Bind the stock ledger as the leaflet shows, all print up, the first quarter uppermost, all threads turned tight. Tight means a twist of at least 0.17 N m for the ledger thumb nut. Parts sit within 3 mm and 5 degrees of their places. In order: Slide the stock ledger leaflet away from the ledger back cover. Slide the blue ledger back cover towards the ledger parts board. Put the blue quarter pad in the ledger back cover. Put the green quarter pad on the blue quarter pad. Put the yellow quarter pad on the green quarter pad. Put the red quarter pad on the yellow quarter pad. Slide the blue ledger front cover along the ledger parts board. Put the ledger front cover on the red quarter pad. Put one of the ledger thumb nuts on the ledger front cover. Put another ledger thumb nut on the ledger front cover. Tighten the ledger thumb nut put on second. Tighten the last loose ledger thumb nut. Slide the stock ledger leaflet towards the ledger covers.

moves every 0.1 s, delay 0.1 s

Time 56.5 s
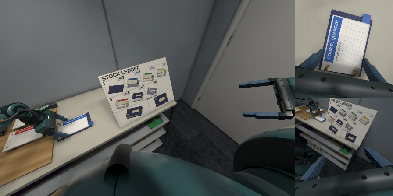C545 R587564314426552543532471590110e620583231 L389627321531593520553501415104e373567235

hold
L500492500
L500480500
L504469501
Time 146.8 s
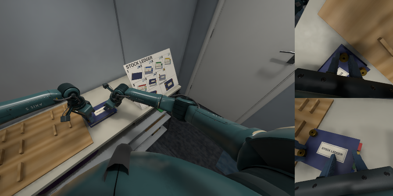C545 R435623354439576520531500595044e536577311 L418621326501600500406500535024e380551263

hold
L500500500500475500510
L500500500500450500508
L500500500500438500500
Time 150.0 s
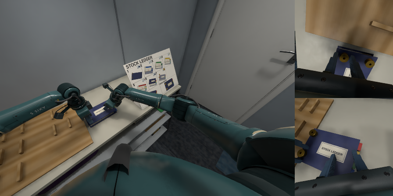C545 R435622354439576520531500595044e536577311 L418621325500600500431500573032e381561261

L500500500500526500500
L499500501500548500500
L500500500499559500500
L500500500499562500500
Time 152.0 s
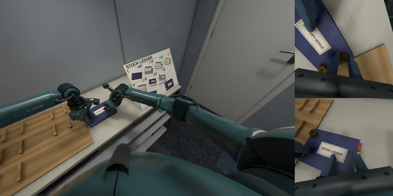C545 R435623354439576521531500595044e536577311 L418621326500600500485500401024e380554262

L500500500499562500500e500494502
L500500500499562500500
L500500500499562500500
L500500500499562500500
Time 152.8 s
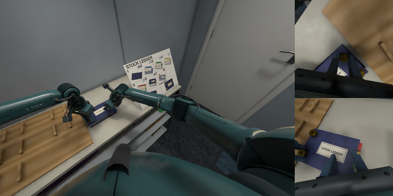C545 R435623354439576521531500595044e536577311 L418621325501600500406501534024e380551263

hold
hold
L500500500500475500510
L500500500500450500508
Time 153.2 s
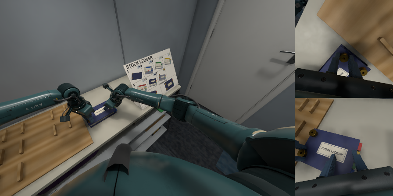C545 R435623354439576521531500595044e536577311 L418621325501600500405501533024e380551263

L499500500500439501500e500500500
L499500501501438501500
L500500501501439500500
L500501500501438500500
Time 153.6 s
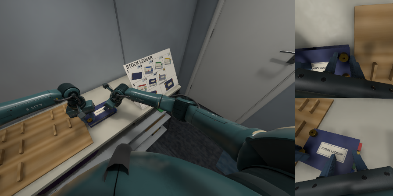C545 R435623354439576521531500595044e536577311 L418621326500600500414500449032e380552263

L500500500500438500500
L500500500500438500500
L500500500501438500500e499501498
L500501500501437500500
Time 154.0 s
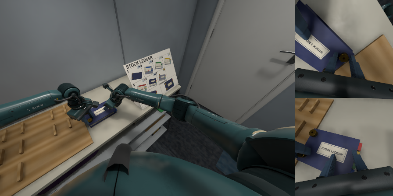C545 R435623354439576521531500595044e536577311 L418621326500600500486500401032e380554263

L500500500501438500500
L500500500501438500500
L500501500500438500500
L500501500500438500500
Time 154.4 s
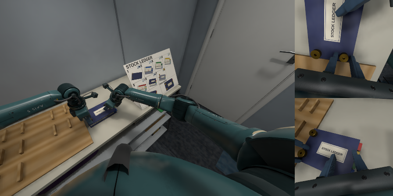C545 R435623354439576521531500595044e536577311 L418621325500600500569500428032e380555262

L500500500501438500500e500501500
L500500500501439500500
L500500501501438500500
L500501500500438500500
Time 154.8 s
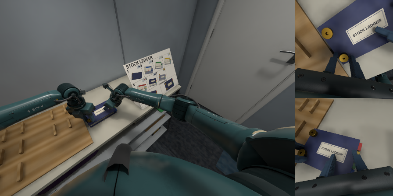C545 R435622354439576521531500595044e536577311 L418621325500600500600500508032e380556262

L500500500500438500500
L500500500500437500500
L500500500500437500500
L500500500500438500500e501502500
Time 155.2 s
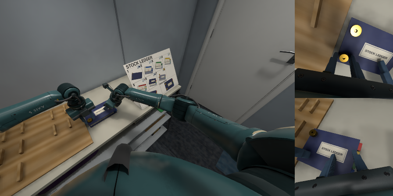C545 R435622354439576521531500595044e536577311 L418621325500600500556500583032e380559261

L500501500500438500500
L500500501501438501500
L500501501500438501500
L500501500500442500500
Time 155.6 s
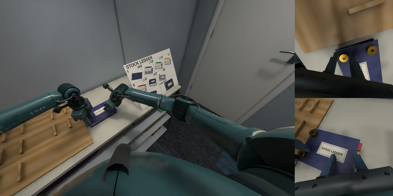C545 R435623354439576521531500595044e536577311 L418621326500600500470500595032e381560261

L499500500500463500500
L500500500501485500500
hold
hold
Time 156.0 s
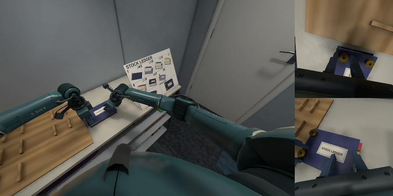C545 R435623354439576521531500595044e536577311 L418621326500600500432500573032e381562261

L500500500499525500485
L499500500499550500500
L500500500499562500500e498491502
L500500500500562500500
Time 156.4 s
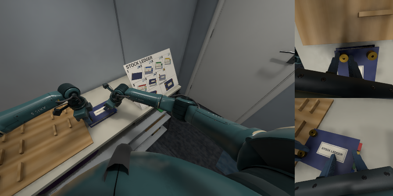C545 R435623354439576521531500595044e536577311 L418621325500600500470500595024e381562261

L500500500499563500500
L500500500499563500493
L500500500499562500504
L500500500499562500500
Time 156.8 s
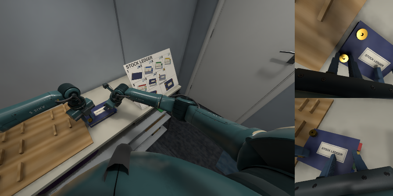C545 R435623354439576521531500595044e536577311 L418621325500600500557500582024e380559261

L500500500499562500500
L500500500499562500500
L500500501499562500500
L500500501499562500500
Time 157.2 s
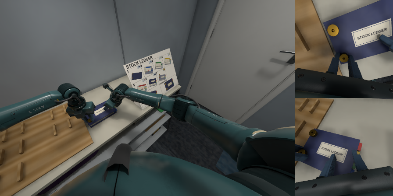C545 R435623354439576520531500595044e536577311 L418621325500600500600500508024e380557262

L500500501499563500500
L500500501500562500500
L500500501500562500500
L500500500499563500500e499493501
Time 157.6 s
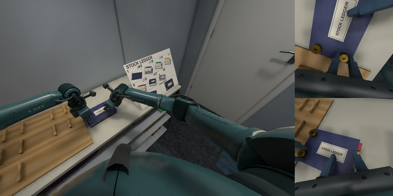C545 R435623354439576521531500595044e536577311 L418621325499600500569501427024e380556262

L500500500499563500500
L500500500499562500500
L500500500499562499500
L500500500499563500500
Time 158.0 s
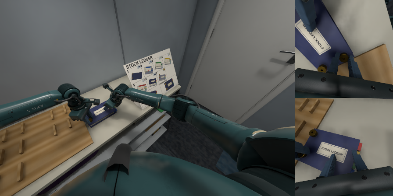C545 R435623354439576520531500595044e536577311 L418622325500600501485501401024e380554262

L500500500499562500500
L500500500499562500500
L499500500499562500500
L499500500499562500500
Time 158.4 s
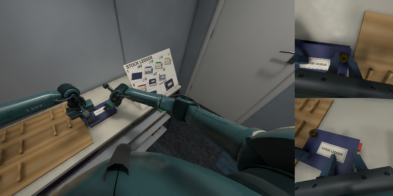C545 R435623354439576520531500595044e536577311 L418622325501600501414501449024e380553263

L499500500499563501500
L499500500499559501500
L499500500499538501500
L499500500500515500500
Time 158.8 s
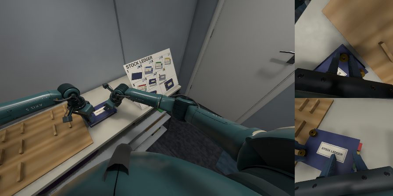C545 R435623354439576520531500595044e536577311 L418622325501600500405501531024e380552263

hold
hold
L500500500500475501510e500497501
L500500500500450501508
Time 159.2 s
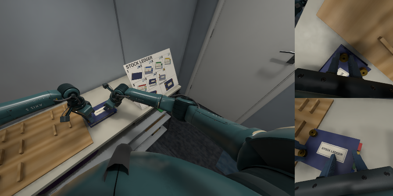C545 R435623354439576521531500595044e536577311 L418622325501600500406500534024e380552263

L500500501500438500500
L500500501501438500500
L500501500501438500500
L500501500501437500500
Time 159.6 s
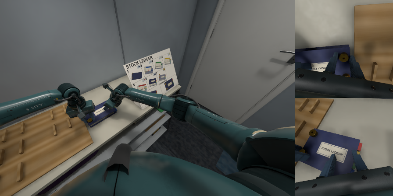C545 R435623354439576521531500595044e536577311 L418621326500600500414500449032e380552263

L500500500500438500500
L500500500500438500500e500502499
L500500500501437500500
L500501500501438500500
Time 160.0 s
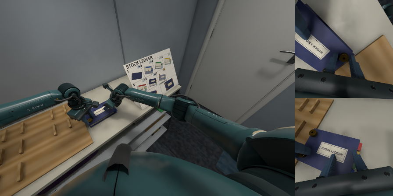C545 R435623354439576521531500595044e536577311 L418621326500600500486500401032e380554263

L500501500501438500500
L500500500501437500500e500501500
L500500500501437500500
L500500501501438500500
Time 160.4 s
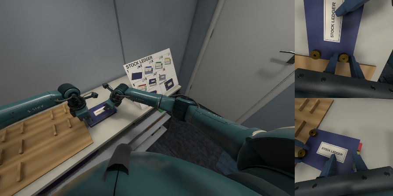C545 R435623354439576521531500595044e536577311 L418621326500600500569501428032e380555262

L500501500500438500500
L500500500500438500500
L500500500500438500500
L500500500501438500500e500502499
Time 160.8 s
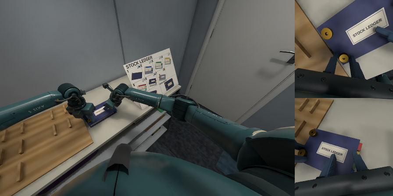C545 R435622354439576521531500595044e536577311 L418621325500600500600500508032e380557262

L500500500501438500500
L500500500500438500500
L500501500500438500500
L500501501500438500500
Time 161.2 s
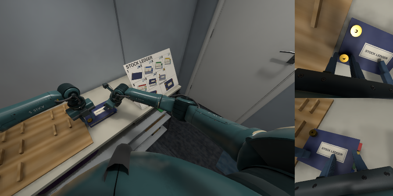C545 R435623354439576521531500595044e536577311 L418621325500600500555500583032e380558261

L500500500500438500500
L500500500500437501500e501502500
L500500500500438501500
L500500501501442500500
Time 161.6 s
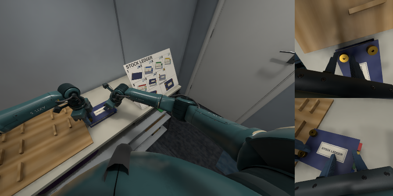C545 R435623354439576521531500595044e536577311 L418621325500600500470500595032e381560261

L500501500501462500500
hold
hold
hold
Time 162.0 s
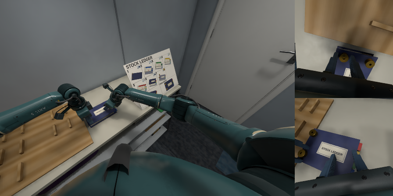C545 R435623354439576521531500595044e536577311 L418622326500600500432500573032e381562261

L500500500499525500477
L500500500499550500500
L500500501499561500500
L500500500500562500500
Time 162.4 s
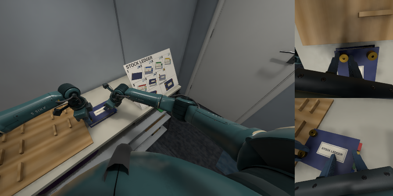C545 R435623354439576521531500595044e536577311 L418622325500600500470500595024e381561261

L500500500499563499500
L500500500499563499500
L500500500499563500500
L500500501500562500500
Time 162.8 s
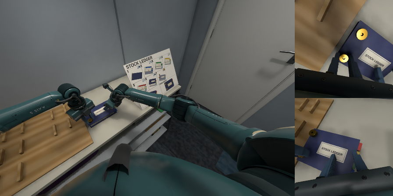C545 R435623354439576520531500595044e536577311 L418622325500600500556500583024e381559261

L500500501500563500500e499493502
L500500501500562500500
L500500501499562500500
L500500500499562500500
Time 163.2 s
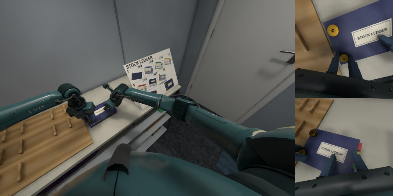C545 R435623354439576521531500595044e536577311 L418622326500600500600500508024e380557262

L500500501500562500500
L500500501500563500500
L500500501500562500500
L499500501499562500500
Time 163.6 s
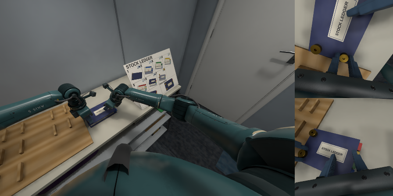C545 R435623354439576521531500595044e536577311 L418622326500600500568501427024e380556262

L499500501499562500500
L500500500499562500500
L500500500499563500500e499493501
L500500500499563500500
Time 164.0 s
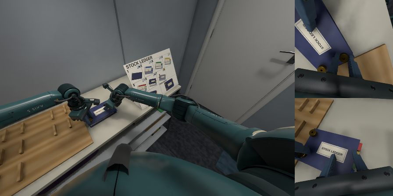C545 R435623354439576521532500595044e536577311 L418622326500600501486501401024e380554262

L500500500499563500500
L500500500499562500500
L500500500499562500500
L500500500499563501500
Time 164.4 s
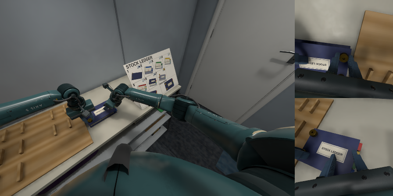C545 R435623354439576521532500595044e536577311 L418622326501600501413501450024e380552263

L500500500499562501500
L500500500499559501500
L500500500499538500500
hold
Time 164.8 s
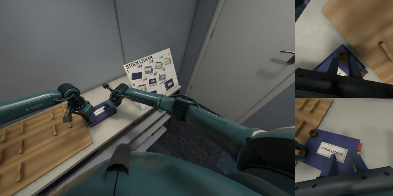C545 R435623354439576521531500595044e536577311 L418622326500600500405500531024e380551263

L500500500500502500500
hold
L500500500500496500510
L500500500500475500508
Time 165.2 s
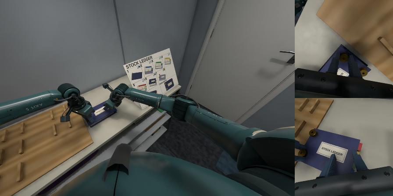C545 R435623354439576521531500595044e536577311 L418622326500600500406500535024e380551263

L500500500500453500500
L500501500501441500500e500500500
L500501500501438500500
L499500501501438500500
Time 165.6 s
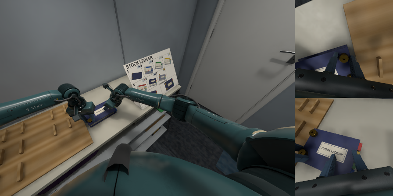C545 R435623354439576521531500595044e536577311 L418622326500600500405500470032e380552263

L499500500500437500500
L500500500500437500500
L501500500500438500500
L500500500501438500500
